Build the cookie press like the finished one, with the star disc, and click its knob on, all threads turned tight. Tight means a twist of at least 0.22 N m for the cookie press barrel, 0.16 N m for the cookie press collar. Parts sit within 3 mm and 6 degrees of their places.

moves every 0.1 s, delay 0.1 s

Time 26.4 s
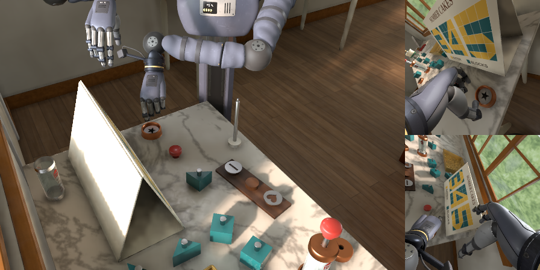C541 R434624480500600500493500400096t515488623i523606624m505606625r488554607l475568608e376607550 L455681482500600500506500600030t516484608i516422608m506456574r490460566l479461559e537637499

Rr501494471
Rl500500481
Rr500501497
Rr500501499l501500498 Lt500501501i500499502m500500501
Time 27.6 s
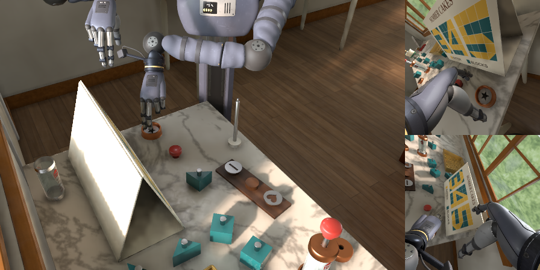C541 R434624480500600500493500400096t515488623i524605624m506606625r490541567l478539560e376607550 L455681482500600500506500600096t515511623i523394624m506395625r490460566l479461559e537637499

hold
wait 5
R494497490500499500500t500503501i500494501m500497500
R486495478500497500500t500511501i500485501m500488500e501497496
R480495467500496500500t500512501i500486501m500488500
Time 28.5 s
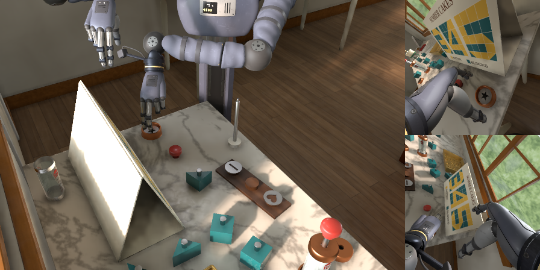C541 R432623478500600500494500400096t515489623i524602625m506605625r490541567l478539560e376606550 L455681482500600500506500600096t515512623i524394624m506394625r490460566l479461559e537637499

R476497460499496500500t500513500i500490500m500488500
R474503457500496500500t500504500m500495500
R473507456500495501500t500505500m500495500
R473512456499495501500t500506500i500499500m500498500r500500499
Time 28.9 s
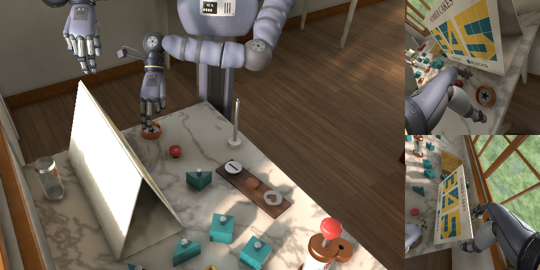C541 R422623461500600501501501400074t515502624i524589626m506592625r490541567l478539560e379608543 L455681482500600500506500600096t515512623i524394624m506394625r490460566l479461559e537637499

R474517458499495500500t500514500i500495500m500494500r500500498l500500498
R475522459499496500500t500505500i500497500m500497500r500500499l501500500
R476525460499496500500t500497500i500501500m500499500
R477528462499495500500r500500501
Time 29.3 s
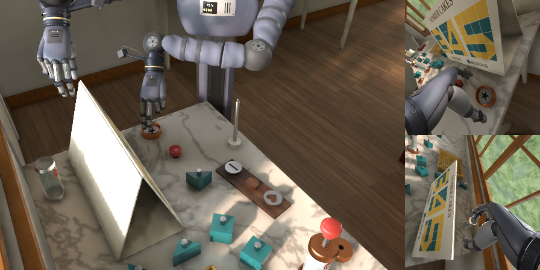C541 R410631443500600501508501400060t515512624i524585626m506587625r490540565l479539559e383611536 L455681482500600500506500600096t515512623i524394624m506394625r490460566l479461559e537637499

R478530463499495500500e513507481
R479534465499495501500e515507479
R480536467499495501500
R483537471499496500500
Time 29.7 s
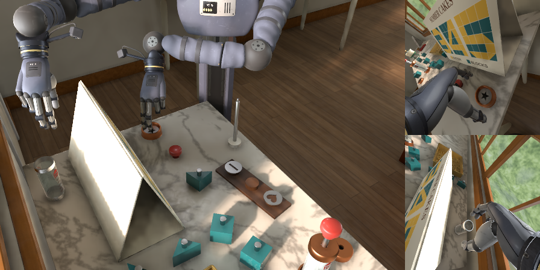C541 R401645427500600500516500401068t515505624i524588626m506588625r490540566l479539560e389615526 L455681482500600500506500600096t515512623i524394624m506394625r490460566l479461559e537637499

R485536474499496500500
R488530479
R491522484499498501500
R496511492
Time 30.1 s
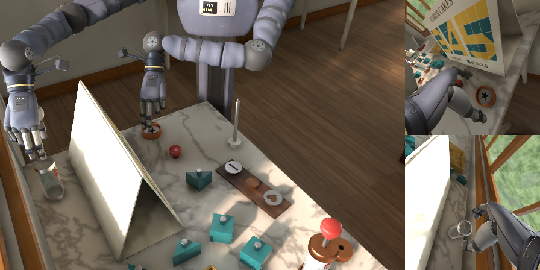C541 R394659417500600500520500402068t515505624i524588626m506588625r490540566l479539560e398618517 L454681482500600500506500600096t515512623i524394624m506394625r490460566l479461559e537637499

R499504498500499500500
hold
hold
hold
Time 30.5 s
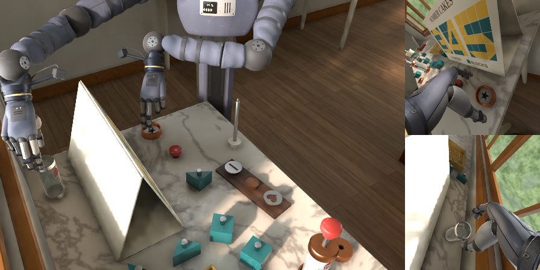C541 R394661416500600500522500402068t515505624i524588626m506588625r490540566l479539560e399618516 L455681482500600500506500600096t515512623i524394624m506394625r490460566l479461559e537637499

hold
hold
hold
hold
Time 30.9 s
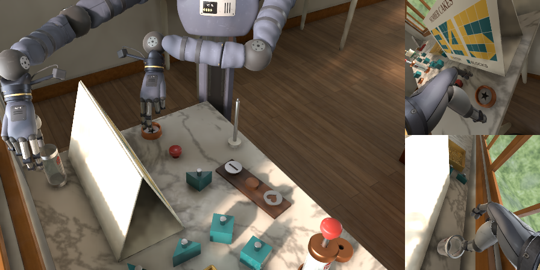C541 R394661416500600500522500402068t515505624i524588626m506588625r490540566l479539560e399618516 L455681482500600500506500600096t515512623i524394624m506394625r490460566l479461559e537637499

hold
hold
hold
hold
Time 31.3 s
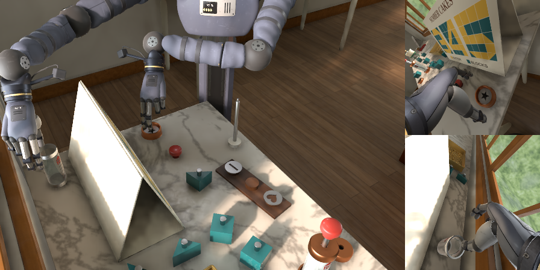C541 R394661416500600500522500402068t515505624i524588626m506588625r490540566l479539560e399618516 L455681482500600500506500600096t515512623i524394624m506394625r490460566l479461559e537637499

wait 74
R500499507500495500500
R499500514500490500500
R497500521500487500500
R497501524500485500500
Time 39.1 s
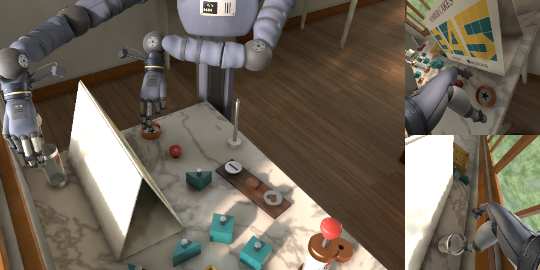C541 R393661419500600500531500405068t515505624i524588626m506588625r490540566l479539560e396620520 L455681482500600500506500600096t515512623i524394624m506394625r490460566l479461559e537637499

R498500521500487500500
R499500515500490500500
R500500508500494500500
hold
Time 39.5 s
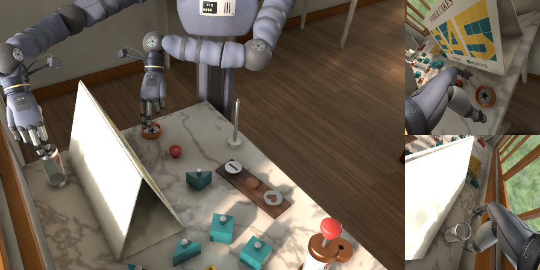C541 R392661427499600499547500412068t515505624i524588626m506588625r490540566l479539560e392621525 L454681482500600500506500600096t515512623i524394624m506394625r490460566l479461559e537637499

hold
hold
hold
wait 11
R500508501
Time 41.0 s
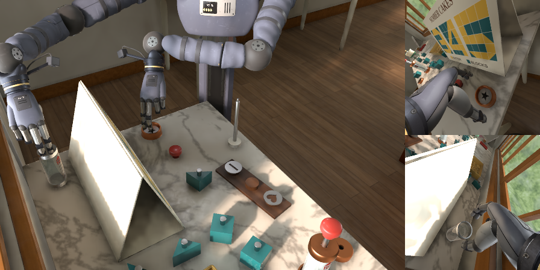C541 R392661427500600500548500412068t515505624i524588626m506588625r490540566l479539560e392621525 L455681482500600500506500600096t515512623i524394624m506394625r490460566l479461559e537637499

R500516501
R499520501
R500518500
R500514500
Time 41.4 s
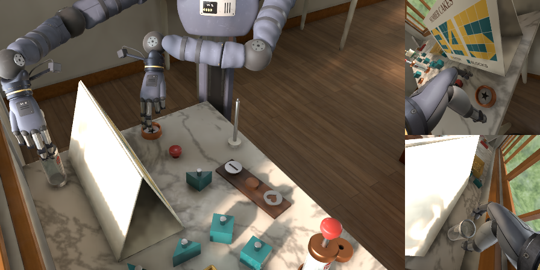C541 R392668428500600500548500412068t515505624i524588626m506588625r490540566l479539560e392624525 L455681482500600500506500600096t515512623i524394624m506394625r490460566l479461559e537637499

R500510501
R500505501
hold
hold
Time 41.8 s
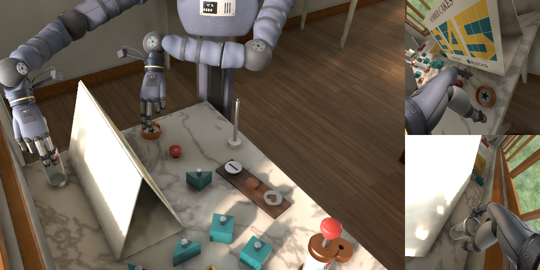C541 R392671428500600500548500412068t515505624i524588626m506588625r490540566l479539560e393625525 L455681482500600500506500600096t515512623i524394624m506394625r490460566l479461559e537637499

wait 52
Rt500502500i500499500m500498500 Lt500496501i500503501m500503500
Rt500505500i500496500m500495500 Lt500489501i500509501m500511500
Lm500511500
Rt500505500i500496500m500495500 Lt500493501i500506500m500506500
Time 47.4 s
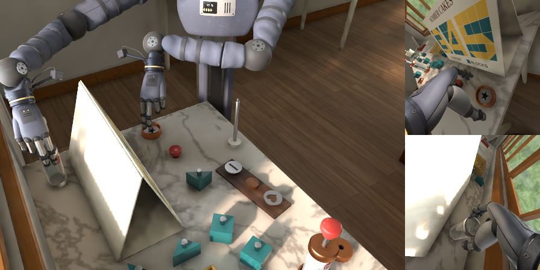C541 R392671428500600500548500412061t515509624i524585626m506584625r490540566l479539560e393625525 L455681482500600500506500600085t515503624i524402625m506403625r490460566l479461559e537637499

Rt500504500i500495500m500495500 Lt500496501i500501500
Rt500504500m500495500 Lt500499500i500502500m500501500
Rt500504500i500495500m500495500 Li500502500
Rt500504500i500495500m500495500 Lt500501500
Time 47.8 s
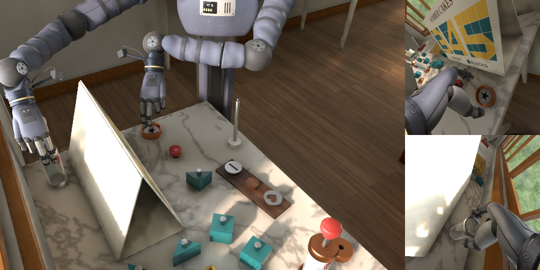C541 R392671428500600500548500412051t515513624i524580626m506579625r490540566l479539560e393625525 L455681482500600500506500600080t515500624i523405625m506405625r490460566l479461559e537637499

Rt500504500i500495500m500495500
Rt500504500i500495500m500498500
Rt500499500i500494500m501500500
Rt500505499i500498499m500497499
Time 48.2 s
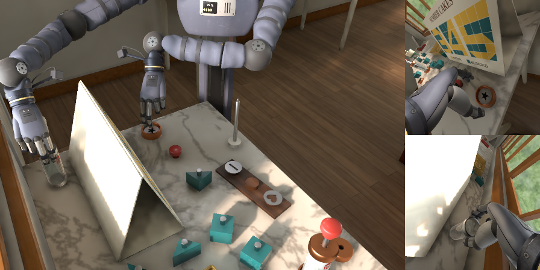C541 R392671428500600500548500412047t515515625i524576626m506576626r490540566l479539560e393625525 L455681482500600500506500600081t515501624i523406625m506405625r490460566l479461559e537637499

Rt501513498i499495499m500493498r500500497l500500498
Rt501522496i499492498m500490497l500500497
Ri499491498r500500497l501500497
Rt501521496i499489498m500489497r500500497l501501497 L504500502500497505500
